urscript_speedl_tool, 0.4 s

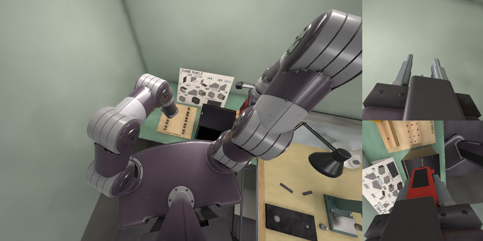R 322 575 330, 1 100 1, -24 1 -97, 46. L -202 604 497, -67 0 75, 0 100 1, 42. Base. Camera 1847, 0 91 42, 100 0 0

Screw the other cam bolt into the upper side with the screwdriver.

speedl(in_tool([0.000, 0.002, 0.005, 0.00, 0.00, 0.00]), a=5) # right
rq_move(157) # right
speedl(in_tool([0.000, 0.000, 0.000, 0.00, 0.00, 0.00]), a=5) # left
rq_move(140) # left
set_base([0.000, 0.000, 0.000])
